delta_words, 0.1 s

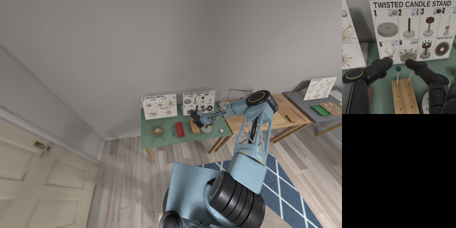R 257 975 789, 4 52 86, 100 0 -4, 25, tips 0 -25 176, 30 125 157, 0 23 178, -30 125 157. Base. Camera 2011, 0 79 61, 100 0 0

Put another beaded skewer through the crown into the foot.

R down 3 away 1 close 1t500500500i500499501m500500500r500500500 B500500500
